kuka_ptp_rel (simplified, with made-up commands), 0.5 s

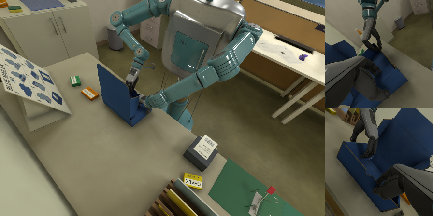R joints 48 54 -84 127 4 -69 81, 402 -184 58, 10 1 -99, 99 10 10, 0, tips 17 42 124, 21 54 125, 2 51 124. L joints 96 2 -140 67 -1 28 86, 475 -36 57, 0 -5 -100, 9 99 -5, 53, tips 15 -13 124, 21 -81 125, 4 -81 125. Torso joints 334. Base. Camera 902 276 728, -58 -27 -77, -56 81 15

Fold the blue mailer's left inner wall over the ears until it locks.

R: PTP_REL {A1 0.12, A2 0.12, A3 0.07, A4 0.24, A5 0.13, A6 -0.13, A7 -0.05}
L: PTP_REL {A1 -1.93, A2 -1.26, A3 0.67, A4 -2.66, A5 -5.75, A6 0.46, A7 4.77}
L: GRIP(47.3)
L: SET_thumb({thumb_x 0.0, thumb_y -5.9, thumb_z 0.0})
L: SET_index({index_x 0.1, index_y 1.2, index_z 0.0})
SET_torso({t1 -1.2})
